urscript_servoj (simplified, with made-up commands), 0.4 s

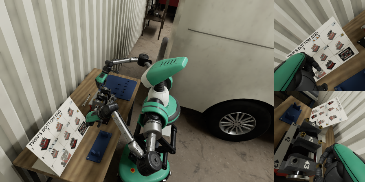R joints 105 53 -93 99 112 -59 -31, 517 -117 175, 0 0 -100, 31 95 0, 2, tips 18 34 106, 18 58 107, 6 44 72, -10 40 64, -21 39 57. L joints 104 101 -66 134 90 -82 33, 381 340 281, -1 1 -100, -100 1 1, 22, tips 15 -21 124, 15 -72 125, 6 -43 74, -10 -40 66, -21 -39 60. Torso joints 229. Base. Camera 96 935 1112, 9 -77 -63, -96 -23 14
right: servoj([1.8372, 0.9230, -1.6316, 1.7284, 1.9562, -1.0235, -0.5329])
right: rq_move(251)
right: set_thumb([0.018, 0.034, 0.106])
right: set_index([0.018, 0.058, 0.107])
right: set_middle([0.006, 0.044, 0.072])
right: set_ring([-0.010, 0.040, 0.064])
right: set_little([-0.021, 0.039, 0.057])
left: servoj([1.8128, 1.7640, -1.1468, 2.3402, 1.5678, -1.4228, 0.5840])
left: rq_move(196)
left: set_thumb([0.015, -0.021, 0.124])
left: set_index([0.015, -0.072, 0.125])
left: set_middle([0.006, -0.043, 0.074])
left: set_ring([-0.010, -0.040, 0.066])
left: set_little([-0.021, -0.039, 0.060])
set_torso([0.229])
set_base([0.000, 0.000, 0.0000])

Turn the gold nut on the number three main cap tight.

right: servoj([1.9435, 0.9869, -1.7422, 1.9448, 1.5330, -0.9158, 0.2715])
right: rq_move(255)
right: set_thumb([0.021, 0.057, 0.091])
right: set_index([0.023, 0.036, 0.091])
right: set_middle([0.006, 0.044, 0.067])
right: set_ring([-0.010, 0.040, 0.059])
right: set_little([-0.021, 0.040, 0.055])
left: servoj([1.8109, 1.7654, -1.1495, 2.3414, 1.5657, -1.4197, 0.5839])
left: set_index([0.015, -0.073, 0.125])
left: set_middle([0.006, -0.044, 0.073])
set_torso([0.230])
